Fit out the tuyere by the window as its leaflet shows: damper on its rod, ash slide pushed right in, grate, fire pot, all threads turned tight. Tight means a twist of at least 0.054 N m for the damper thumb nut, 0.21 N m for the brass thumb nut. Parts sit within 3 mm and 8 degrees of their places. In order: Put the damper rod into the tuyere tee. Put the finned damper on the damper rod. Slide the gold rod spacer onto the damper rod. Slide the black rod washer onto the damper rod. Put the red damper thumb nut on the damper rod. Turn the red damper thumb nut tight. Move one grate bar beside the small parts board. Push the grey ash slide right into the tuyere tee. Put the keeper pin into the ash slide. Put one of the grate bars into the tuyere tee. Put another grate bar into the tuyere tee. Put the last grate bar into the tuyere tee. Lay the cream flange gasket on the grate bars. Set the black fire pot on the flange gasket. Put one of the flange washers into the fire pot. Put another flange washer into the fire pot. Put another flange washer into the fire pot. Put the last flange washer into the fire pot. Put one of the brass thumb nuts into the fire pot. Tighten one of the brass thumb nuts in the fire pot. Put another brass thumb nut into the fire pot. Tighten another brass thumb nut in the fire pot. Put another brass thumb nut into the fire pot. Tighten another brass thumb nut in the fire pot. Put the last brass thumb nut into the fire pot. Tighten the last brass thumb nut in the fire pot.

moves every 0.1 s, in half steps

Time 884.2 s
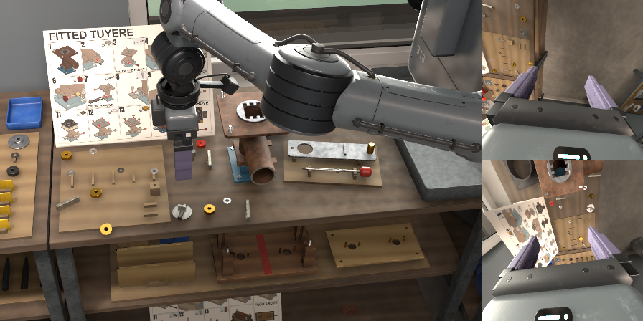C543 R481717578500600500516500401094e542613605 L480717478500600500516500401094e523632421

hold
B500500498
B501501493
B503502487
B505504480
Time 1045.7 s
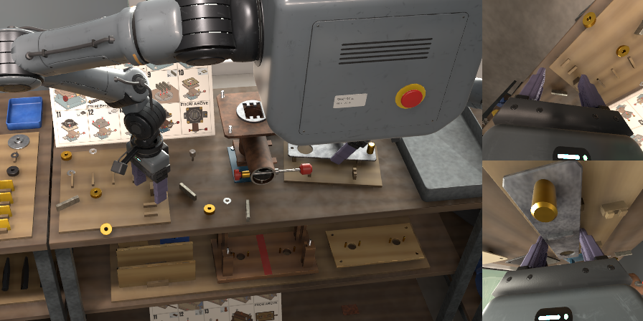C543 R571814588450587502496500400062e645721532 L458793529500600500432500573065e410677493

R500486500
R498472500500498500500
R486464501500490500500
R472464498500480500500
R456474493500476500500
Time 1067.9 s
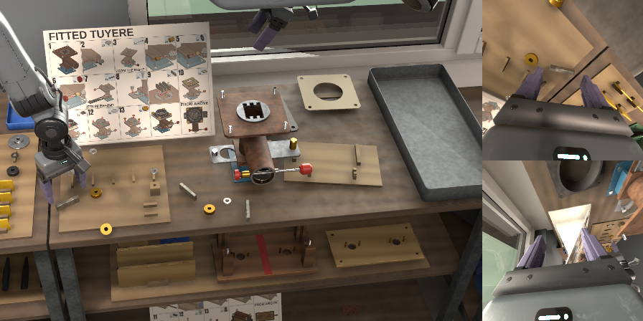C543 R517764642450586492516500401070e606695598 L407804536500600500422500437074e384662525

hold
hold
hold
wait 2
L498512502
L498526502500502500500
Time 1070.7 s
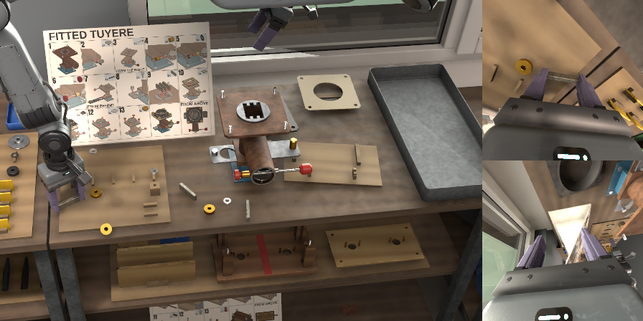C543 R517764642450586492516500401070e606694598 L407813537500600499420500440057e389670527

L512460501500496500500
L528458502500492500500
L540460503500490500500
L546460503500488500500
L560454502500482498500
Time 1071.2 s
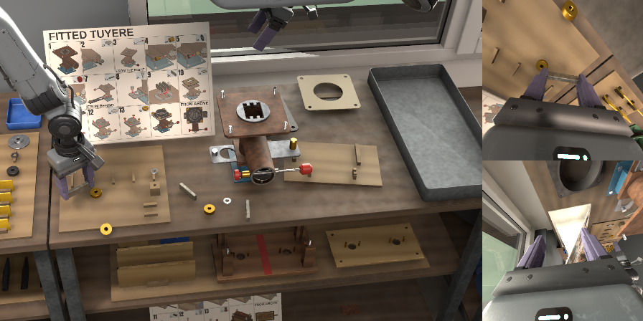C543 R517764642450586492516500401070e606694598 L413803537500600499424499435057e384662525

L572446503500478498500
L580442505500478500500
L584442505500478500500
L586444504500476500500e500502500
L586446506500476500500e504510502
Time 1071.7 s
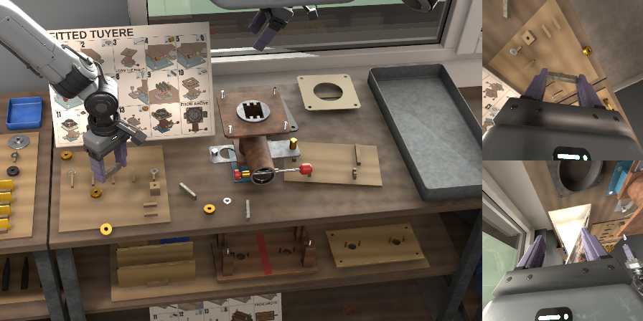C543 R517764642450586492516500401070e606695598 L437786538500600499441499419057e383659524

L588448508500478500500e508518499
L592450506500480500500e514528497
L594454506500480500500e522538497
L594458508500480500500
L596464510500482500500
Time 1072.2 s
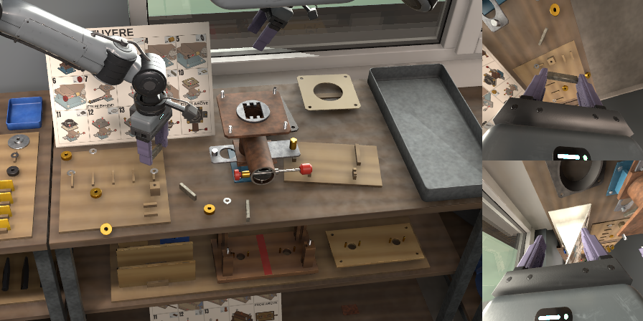C543 R517764642450586492516500401070e606694598 L462772539500600499459499409057e388668523

L598468508500484500500
L600474510500486500500
L601480513500486500500
L601484519502486500500
L598486526502486500500
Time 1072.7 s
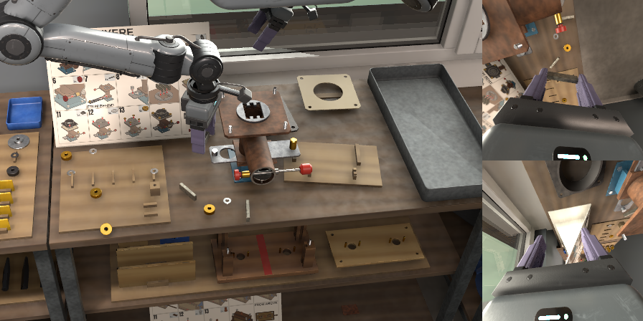C543 R517764642450586492516500401070e606694598 L490765542500600500473500404057e404687527

L594488540500484500500
L587488548498480498500
L570490569500474500500
L550492587502472500500
L534494596502470500500
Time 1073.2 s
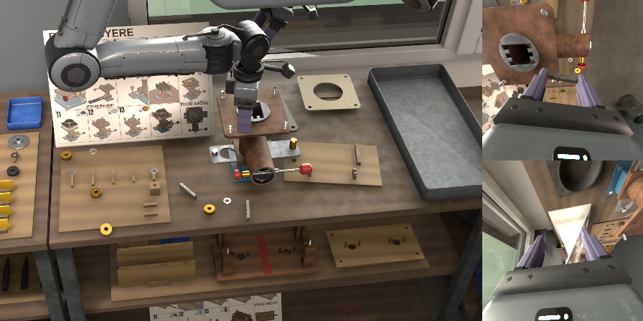C543 R517764642450586492516500401070e606694598 L510763556500600499491499400057e428702526

L520498593500470500500
L513504585500474500500
L512512569502480500500
L505520540502488500500
L501522516
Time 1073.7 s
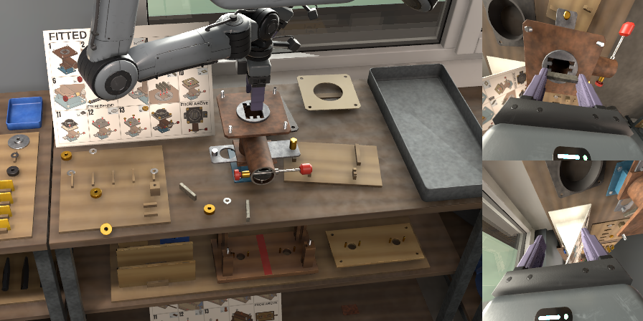C543 R517764642450586492516500401070e606694598 L516765579500600499516499401057e442706527

L500514502
hold
hold
hold
L500500498
hold
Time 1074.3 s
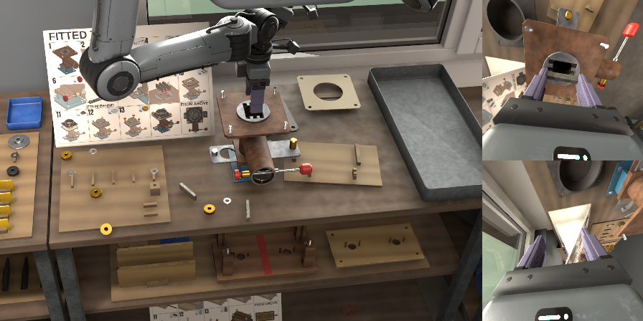C543 R517764642450586492516500401070e606694598 L516767579500600500516500401057e443706527

hold
hold
L500510502500498500500
L498520504
L498520502
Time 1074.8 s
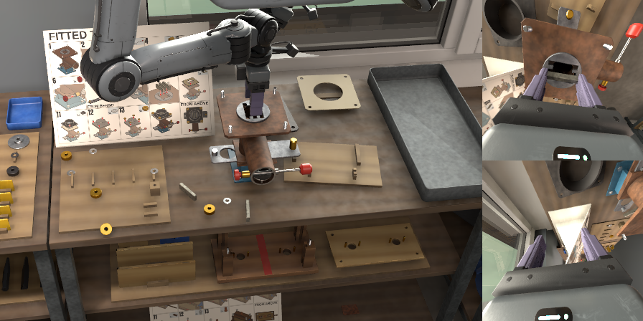C543 R517764642450586492516500401070e606694598 L516770579500600500516499401057e443707526

L500516502
L502512500
L500510500
L500506500
L500502500
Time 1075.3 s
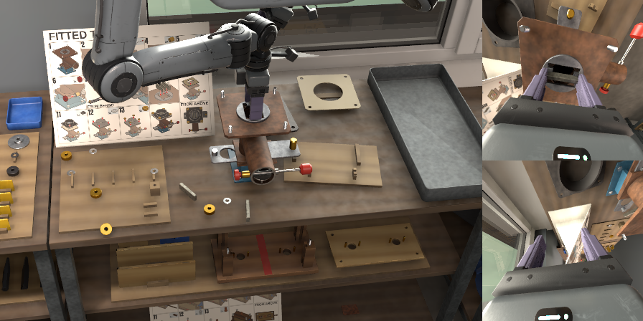C543 R517764642450586492516500401070e606694598 L516772579500600500517500401057e444707526

hold
hold
L500500500500500500510
L500500500500500500508
hold
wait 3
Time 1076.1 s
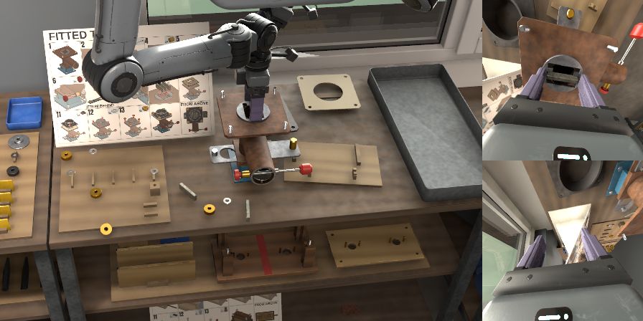C543 R517764642450586492516500401070e606694598 L516772579500600500517500401065e444707526

hold
hold
L500486500
L498472498500498500500
L492462495500496500500
L485460489500494500505
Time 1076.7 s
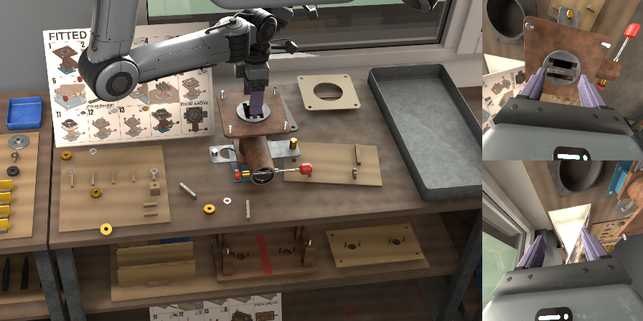C543 R517764642450586492516500401070e606694598 L515767579501600500518500402065e442706526

L466464474500486500500
L451474459500478500509
L435492448500472502500
L428510443500470502500
L431536445500472500500
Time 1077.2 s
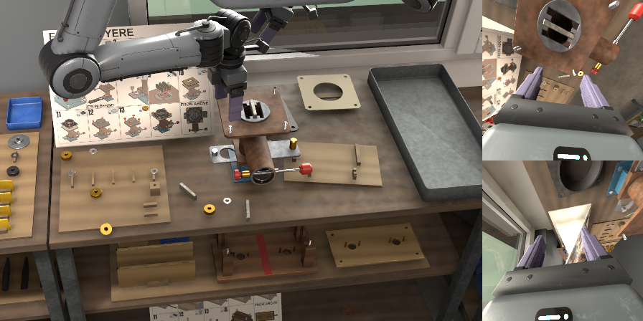C543 R517764642450586492516500401070e606694598 L498763566500600500541500409074e426700519

L439556450500472500500
L449570457500476500500
L452578463500480500500
L458584465500482500500
L460584469502484500500e560484436
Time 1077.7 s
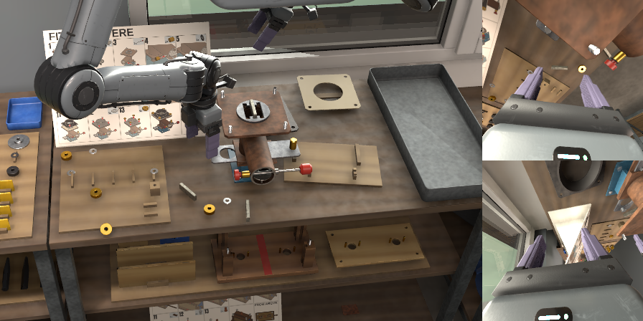C543 R517764642450586492516500401070e606694598 L485784555500600500559500419074e431692495

L462578473502484502500
L468572474500486502500
L473566480500488500500e547500481
L479558483500490500500e549502485
L489544487
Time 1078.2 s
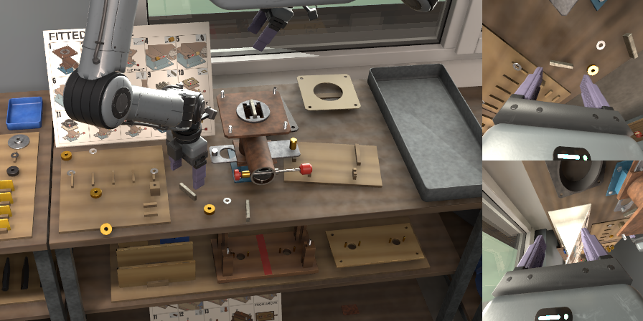C543 R517764642450586492516500401070e606695598 L477803549500600500568500427074e444691487

L494528498
L498514502
hold
hold
hold
hold
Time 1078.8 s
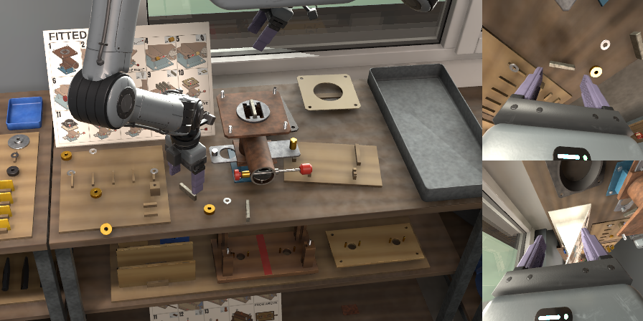C543 R517764642450586492516500401070e606695598 L476806549500600500568500427074e446692488

hold
hold
L500512502
L500526502500500498500
L502536504
L500540504
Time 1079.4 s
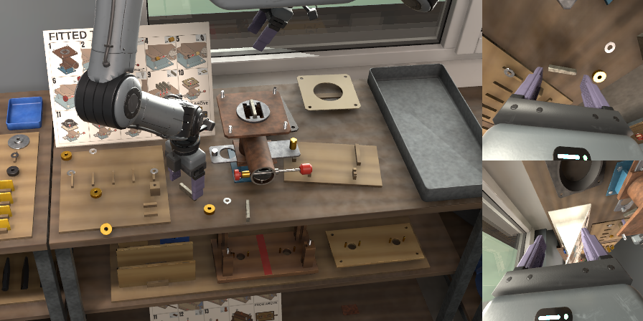C543 R517764642450586492516500401070e606695598 L477812550500600500568500427074e448694490

L500532504
L500522502e501508514
hold
hold
L500500500
L500500500500498500460
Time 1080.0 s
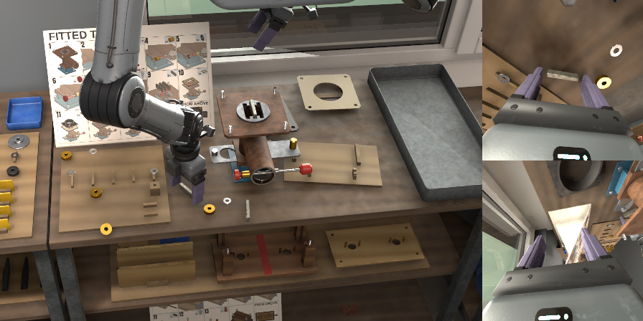C543 R517764642450586492516500401070e606694598 L477816550500600500568500427074e449696493

L500500500500498500460
L500500500500500500460
hold
L500500500500500500460
L500500500500500500460
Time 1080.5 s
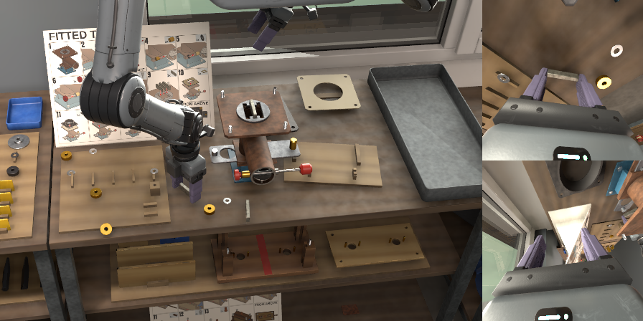C543 R517764642450586492516500401070e606695598 L476816550500600500568500427057e450696493

L500500500500500500490
L500500500500500500490
L500500500500500500490
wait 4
L500486500
L500470500
L500458500500502500500
L502450500500504500500e479484479
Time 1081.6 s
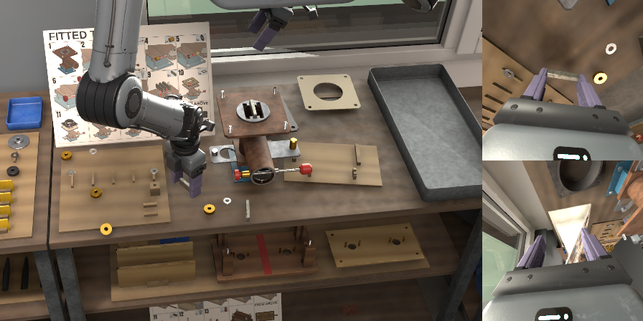C543 R517764642450586492516500401070e606695598 L477810550501600500568500427057e448694490

L502444502500506500500e473482480
L502438502500508500500e473480480
L504424502500510500500e467476482
L506412504500512500500e457476485
L506404506500512500500e448478493
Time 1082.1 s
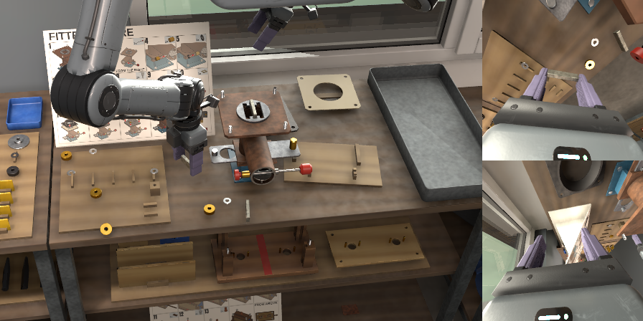C543 R517764642450586492516500401070e606694598 L478790551501600500562500421057e439688485

L507402509500514500500e437484510
L517404515500518502500
L526410526500520500500
L538424535498522500500
L549440541498524500500
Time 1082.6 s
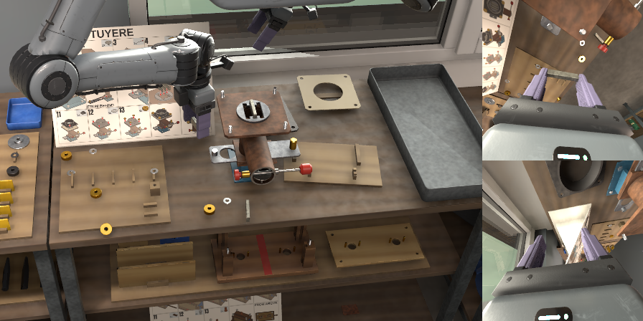C543 R517764642450586492516500401070e606695598 L484765556501600500547500412057e418689501

L559462554500526502500
L572482559500526500500
L578494565500526500500
L578500565500526500500
L564512558500522500500
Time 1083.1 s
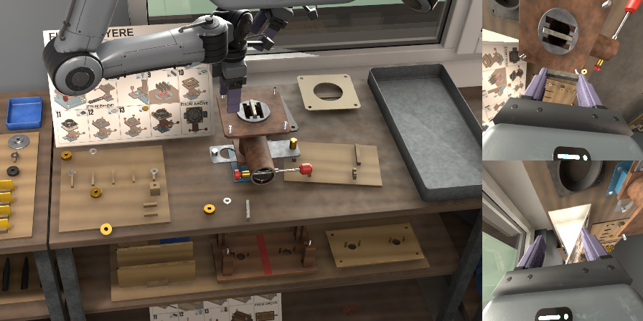C543 R517764642450586492516500401070e606695598 L503760572500600500524500403057e428702525

L549526543500516500500
L529530524
L509526511
L500518502
L500506498500502500500
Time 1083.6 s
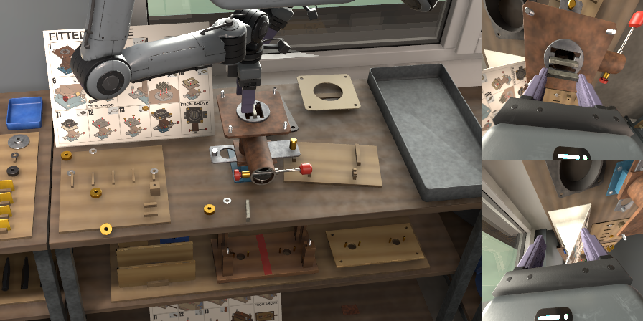C543 R517764642450586492516500401070e606695598 L510767578500600500517500401057e439706526

hold
hold
hold
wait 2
L500510502500498498500
L500520504
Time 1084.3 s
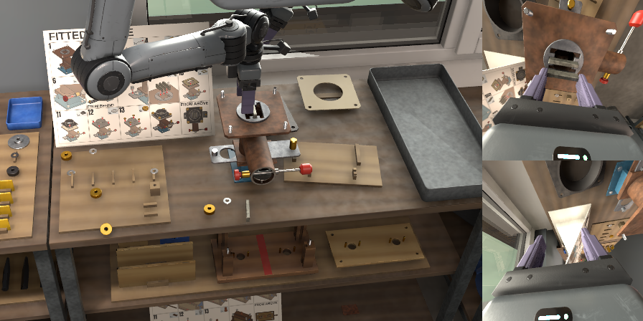C543 R517764642450586492516500401070e606695598 L511767578500600500516500401057e439706525

L500520502
L498516502
L498512502
L500510500
L500508500
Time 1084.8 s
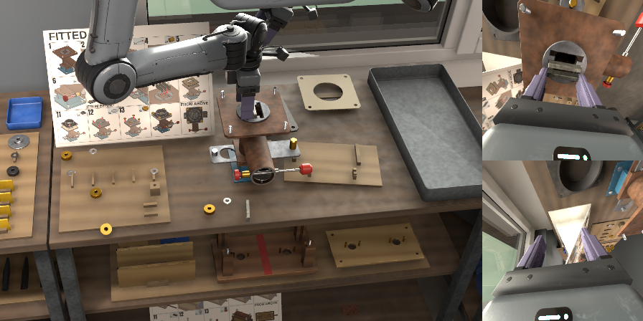C543 R517764642450586492516500401070e606695598 L510772579501600500517500401057e441706523

hold
hold
L500500500500500500510
L500500500500500500508
hold
hold
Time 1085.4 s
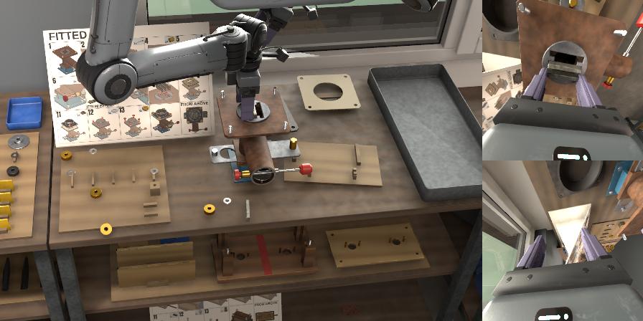C543 R517764642450586492516500401070e606695598 L510772579501600500517500401063e442706523

hold
hold
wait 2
L500488500
L500472500
L498462500
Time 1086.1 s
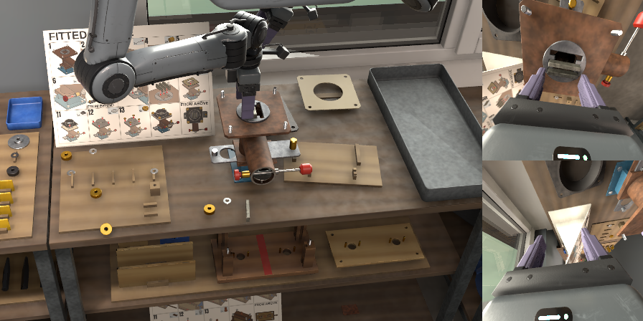C543 R517764642450586492516500401070e606695598 L511769579501600500517500401065e440706524

L498452500
L500440500
L500432500e483498521
L500432500e487498519
L500434500e490500525
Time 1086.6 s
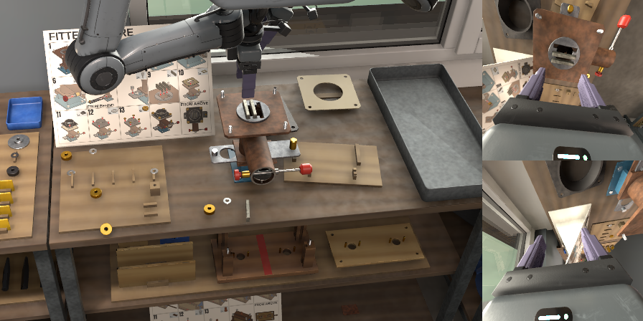C543 R517764642450586492516500401070e606695598 L510752578501600500517500401065e435705530

L500450500e495500522
L500470500e497500512
hold
L500498500
hold
hold
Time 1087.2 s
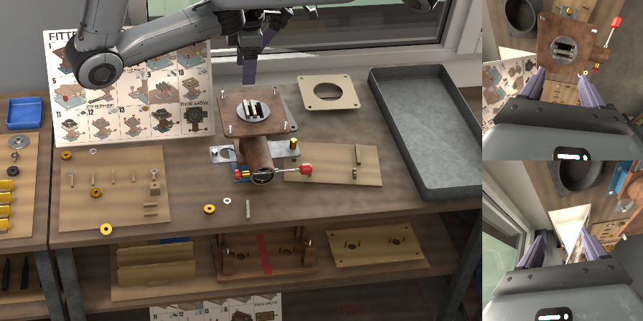C543 R517764642450586492516500401070e606695598 L510745579501600500517500401065e434705534

hold
L502502502502500498500
L502506506504500496500
L499512510506500494500e498498474
L499520514510500493500e499496458
L501526516515502489500e495492450
